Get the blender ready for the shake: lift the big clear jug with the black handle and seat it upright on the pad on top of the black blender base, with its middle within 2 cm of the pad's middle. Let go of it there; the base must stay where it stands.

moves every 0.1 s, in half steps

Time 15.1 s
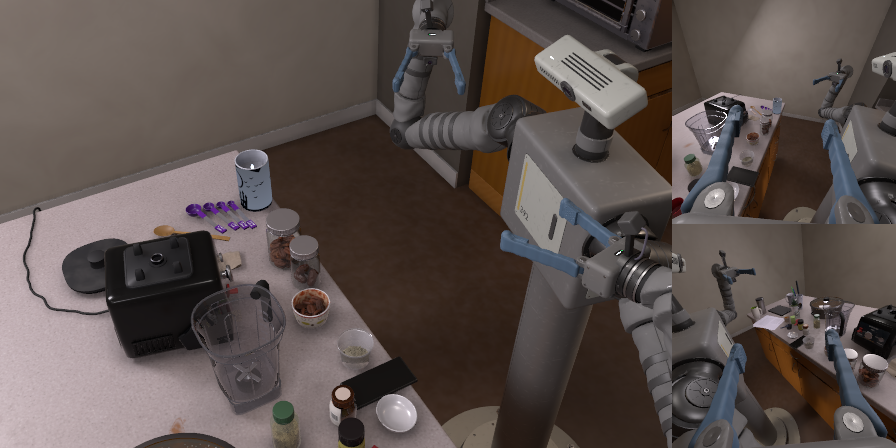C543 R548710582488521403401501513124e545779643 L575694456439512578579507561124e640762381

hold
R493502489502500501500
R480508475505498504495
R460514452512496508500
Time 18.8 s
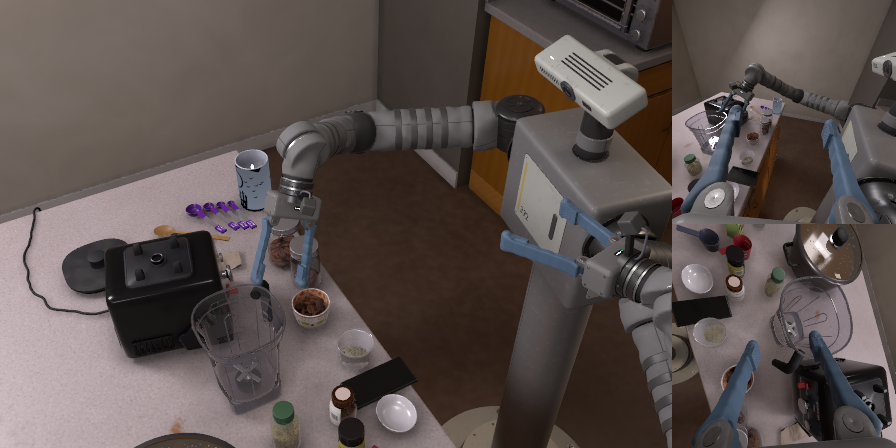C543 R470756481480583447415459468078e508741585 L575694456439512578579507561124e640762381

R484576451e505544462
R486574452499498502500
R486564458499498502474
R489550467
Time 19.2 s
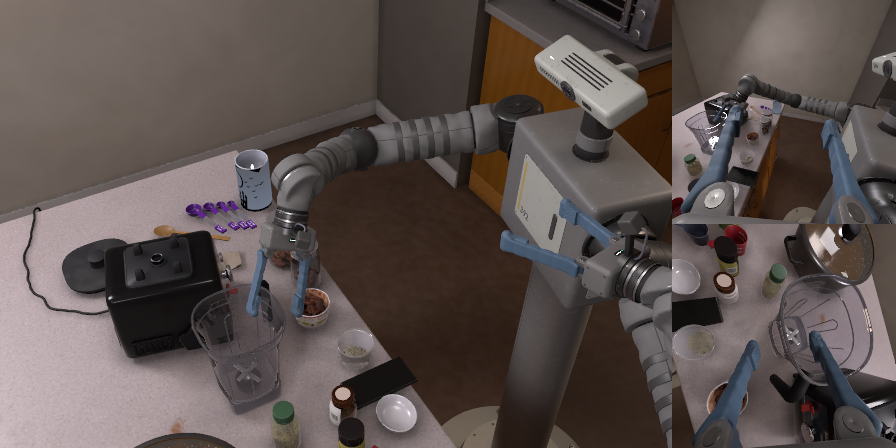C543 R467768473480583447415459468078e509747578 L575694456439512578579507561124e640762381

R492536477
hold
hold
hold
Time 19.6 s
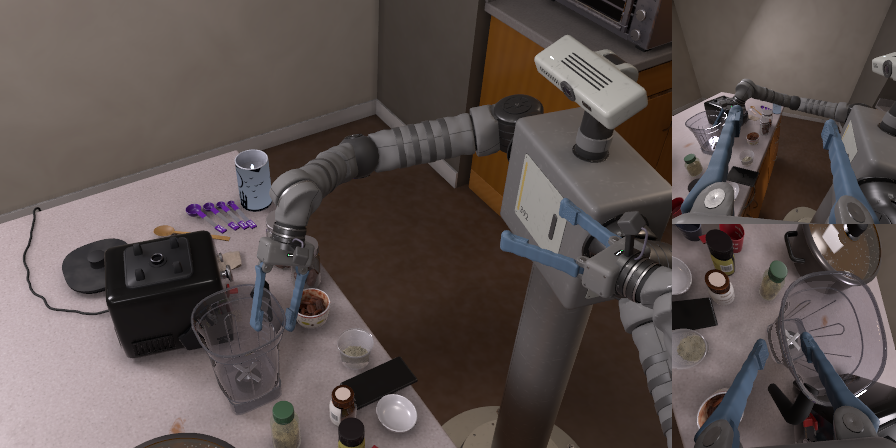C543 R466773470480582447415458468052e510750576 L575694456439512578579507561124e640762381

R500500500500500500460
R500500500500500500460
R500500500500500500464
hold
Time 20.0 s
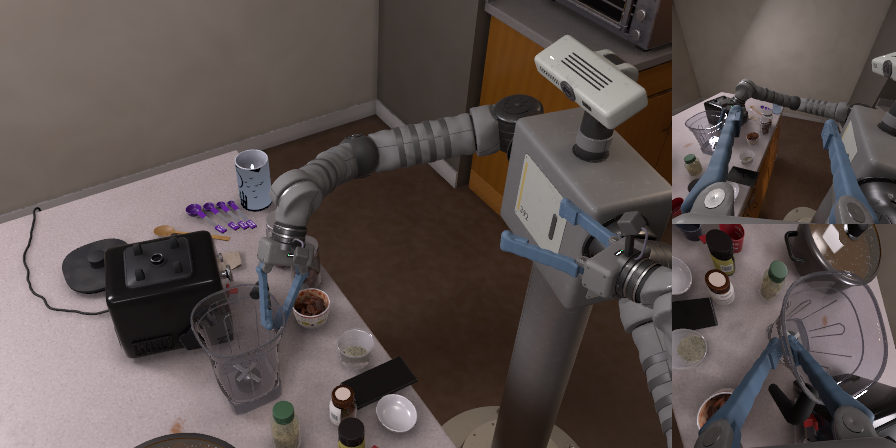C543 R466773470480583447415459468005e510750576 L575694456439512578579507561124e640762381

hold
hold
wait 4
R498494499
hold
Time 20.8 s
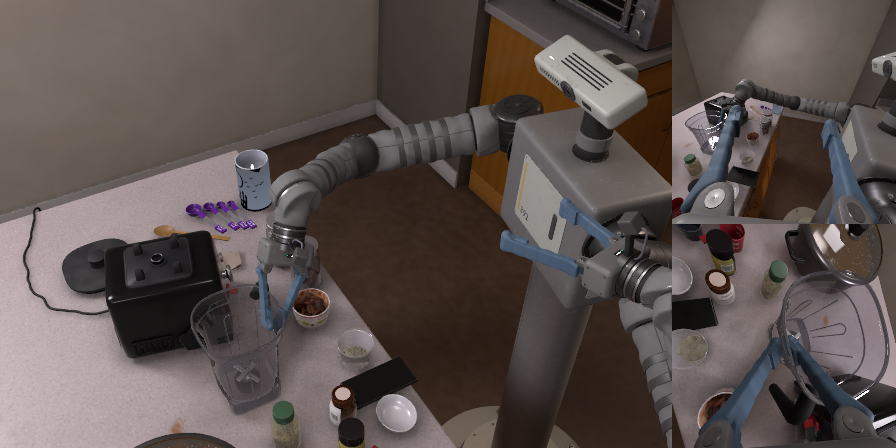C543 R466773470480583448415459467005e510749575 L575694456439512578579507561124e640762381

hold
hold
hold
R500478500
R500460500
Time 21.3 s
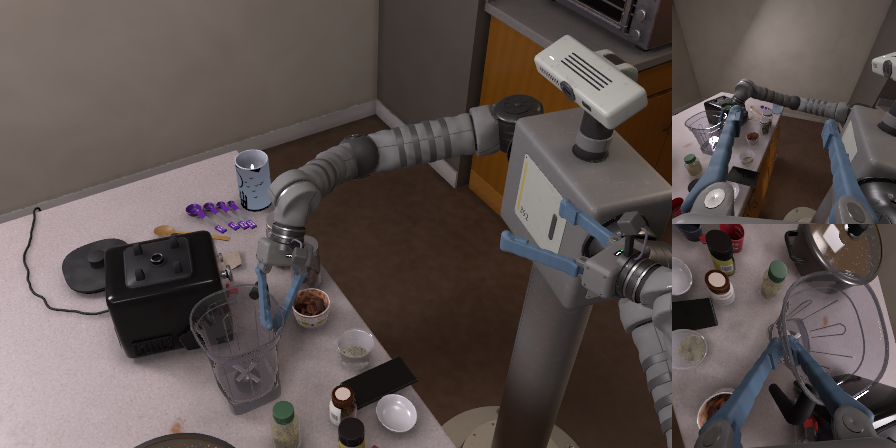C543 R466773470481583448415459467004e510749575 L575694456439512578579507561124e640762381

R500432500
R501412502
R499404502
R499408502e500448487
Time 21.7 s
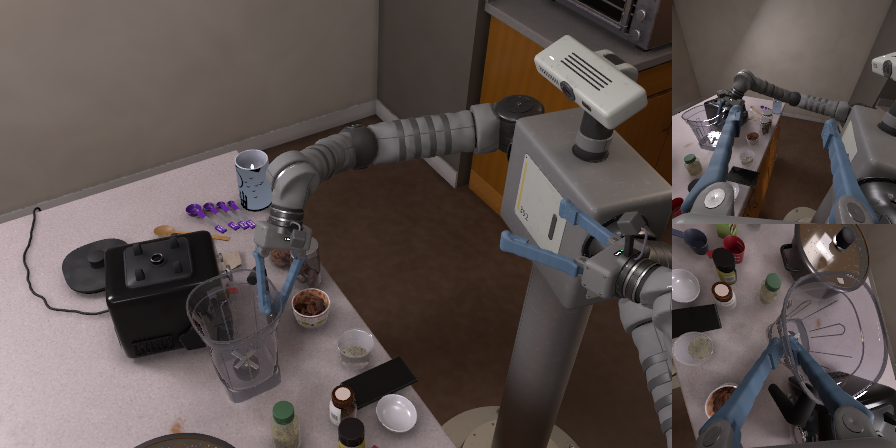C543 R466760470481583448415460467005e509740574 L575694456439512578579507561124e640762381

R500426500e501462490
R502446501e500474492
R502468501e501484498
Re499492502
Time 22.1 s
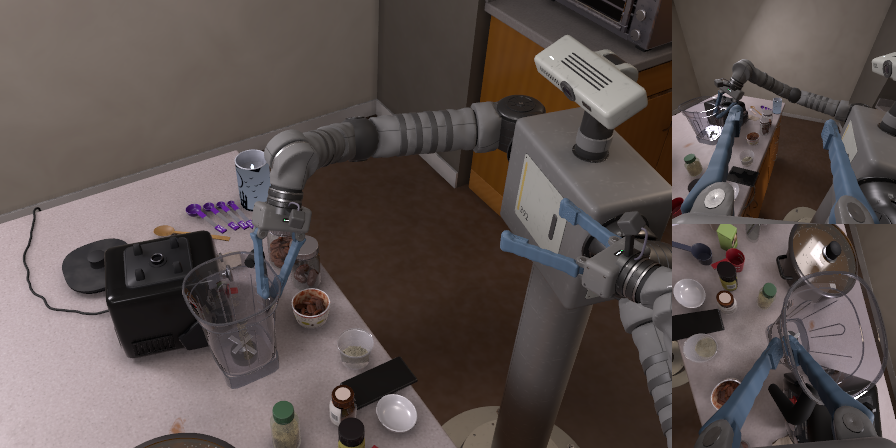C543 R466750470481583448415459467005e509735572 L575694456439512578579507561124e640762381

R500492500499500504500
hold
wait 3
R499498502
R499498502499500504500
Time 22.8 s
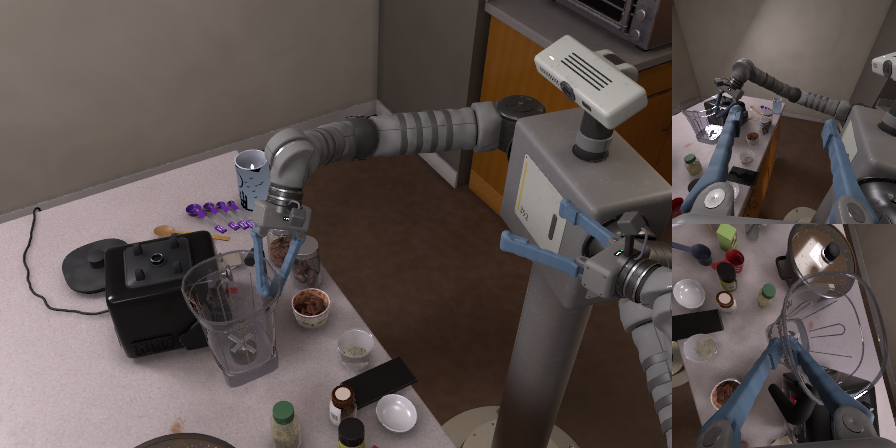C543 R466750470480583448415459467005e509734572 L575694456439512578579507561124e640762381

hold
hold
hold
R502480501
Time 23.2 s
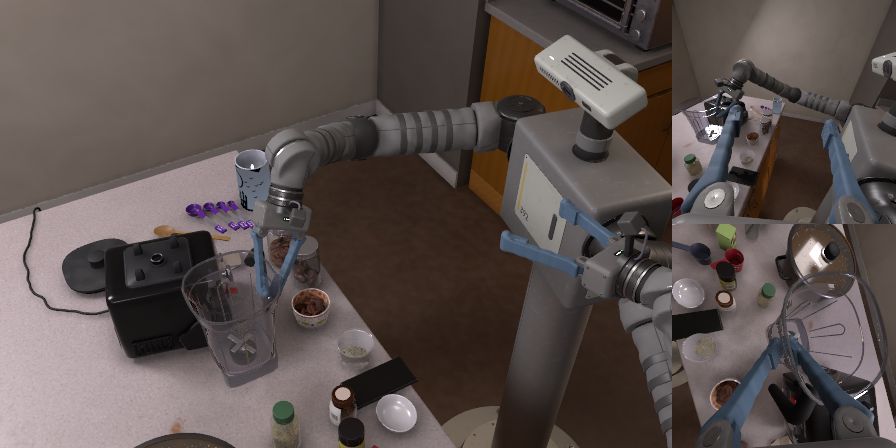C543 R466750470480583447415459468005e509734572 L575694456439512578579507561124e640762381

R501460502496500505500
R503434505
R500414508496500507500
R492396519497500510500
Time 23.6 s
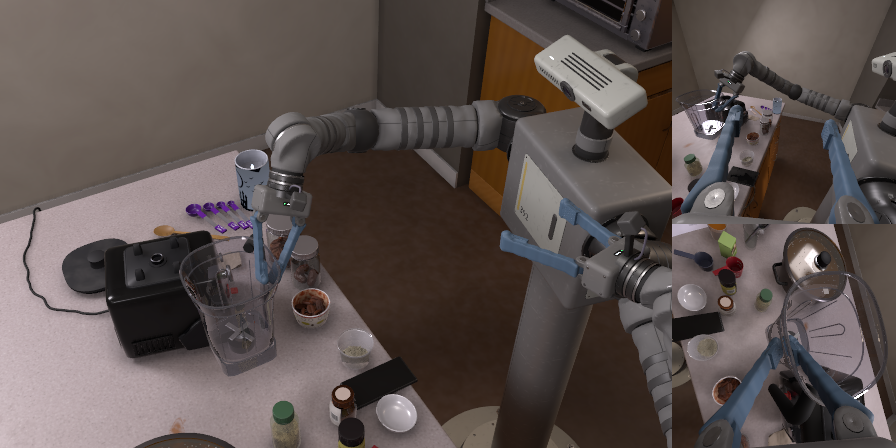C543 R466740471479582446415457468005e509729572 L575694456439512578579507561124e640762381

R483388528497500510500
R470392543496500511500
R456402555495502511500
R445420565495510511500e504462526
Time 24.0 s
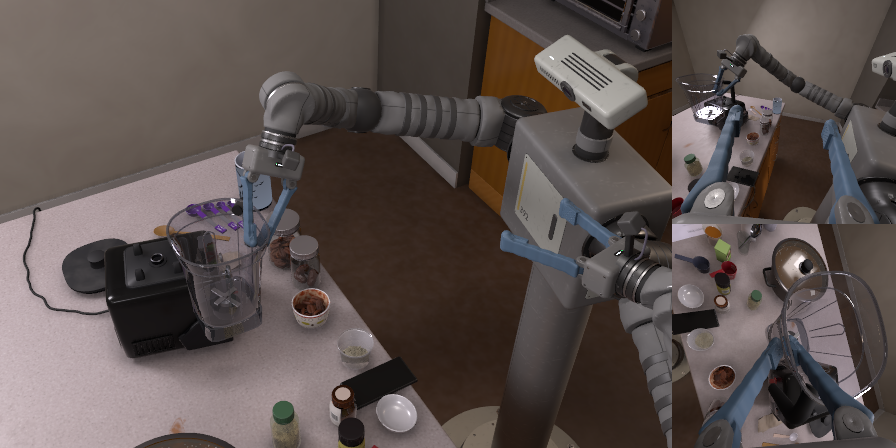C543 R461723478475580445418453469005e510718574 L575694456439512578579507561124e640762381

R437436571495516511500
R429456574496520511500
R424470577496520511500
R421484580497518510500
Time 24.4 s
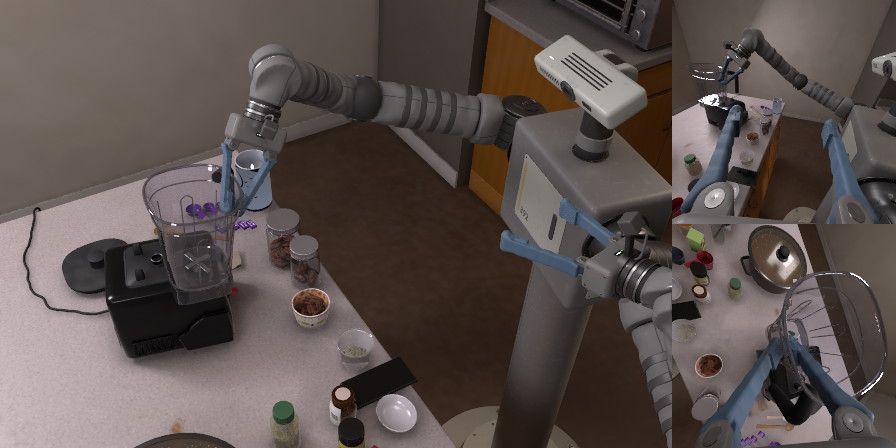C543 R451716489466578447417449478005e511714580 L575694456439512578579507561124e640762381

R418496582496516507500
R418500582498516508500
R420504578498516508500
R428502570498514508500
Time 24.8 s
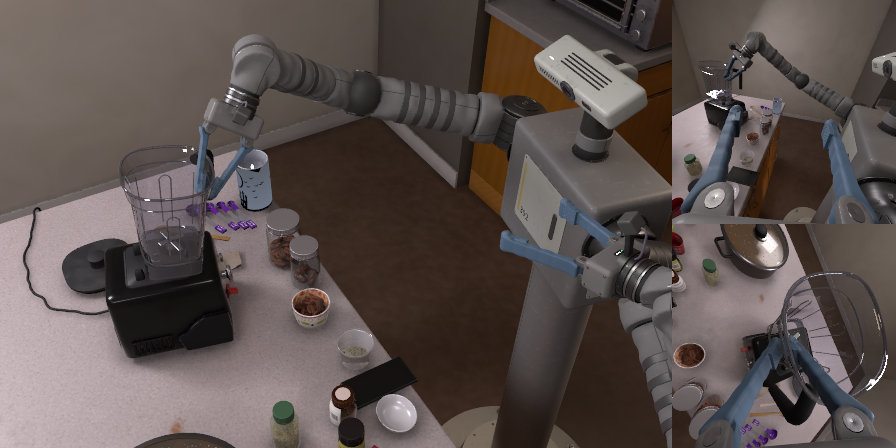C543 R437716502460576449417447486005e511714585 L575694456439512578579507561124e640762381

R438502560498510508500
R454500547498508508500
R467498534
R484496518
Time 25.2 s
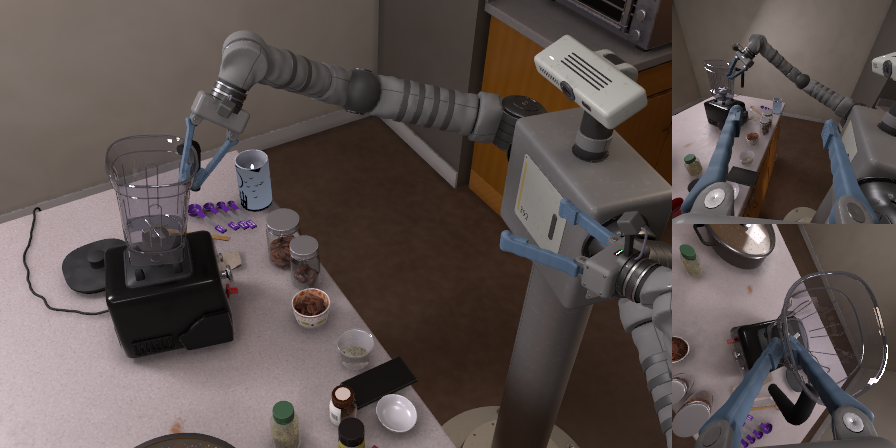C543 R427717512455574450417444491005e511715588 L575694456439512578579507561124e640762381

hold
hold
R500496500501502504500
hold
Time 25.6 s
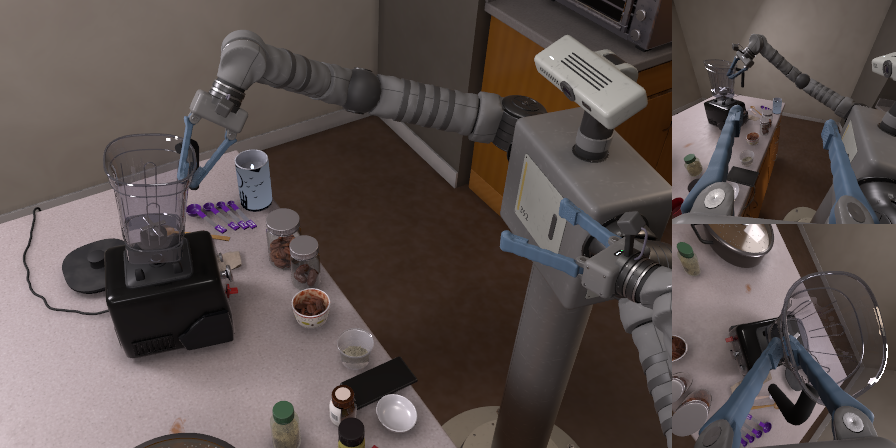C543 R427717512455574451417444492005e511714588 L575694456439512578579507561124e640762381

hold
hold
R501508498499498504500e497514497
R501522496
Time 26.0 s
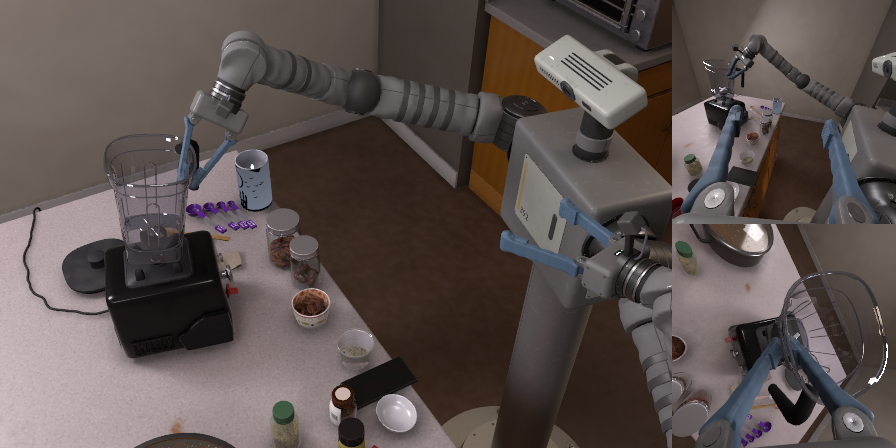C543 R427718512454574451418444492005e511715588 L575694456439512578579507561124e640762381

R503536497
R502538499
R501536502
R500530500
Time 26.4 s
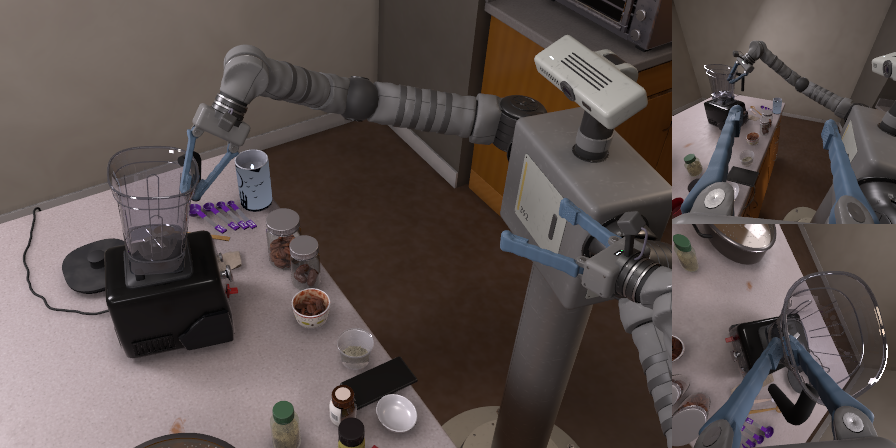C543 R427725512454574451418444492005e510721590 L575694456439512578579507561124e640762381

R500520500
hold
hold
hold
R496504501501500498522
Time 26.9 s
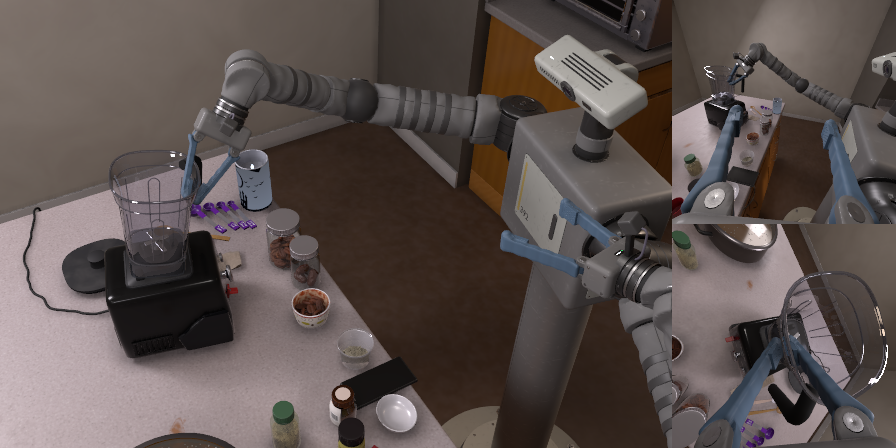C543 R427727511454574451418443491005e509723591 L575694456439512578579507561124e640762381

R494504500501500498540
R492504500501500498540
R492504500500500500540
R490502497499500502540
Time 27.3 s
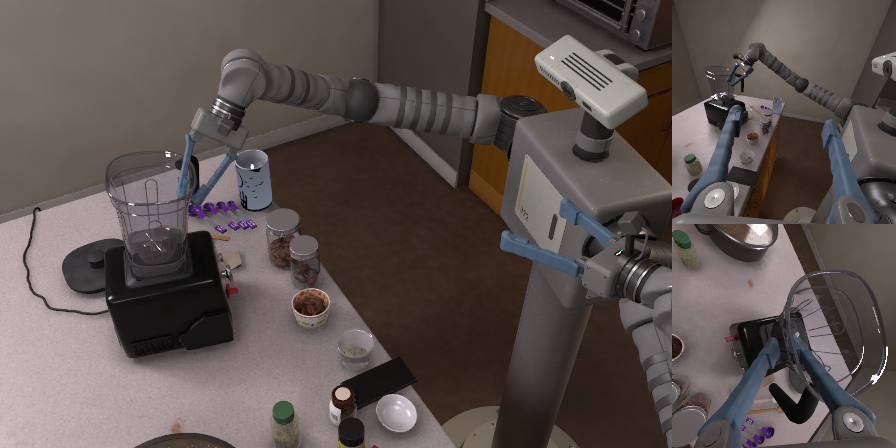C543 R426727512455575451417445491027e509721590 L575694456439512578579507561124e640762381

R495496496499500502540
R495492496499500502540
R496488501500500500533
R502478507
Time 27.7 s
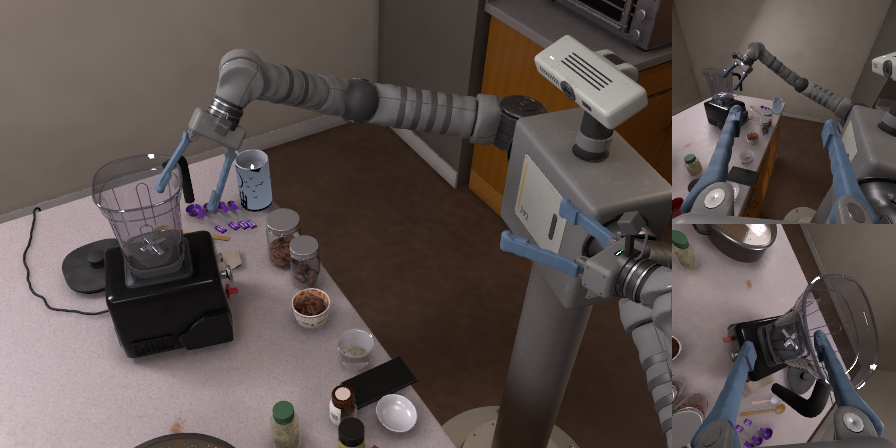C543 R425726511455575451418444491092e510721588 L575694456439512578579507561124e640762381

R510464514
R523444526
R535428536499500502529
R551420545
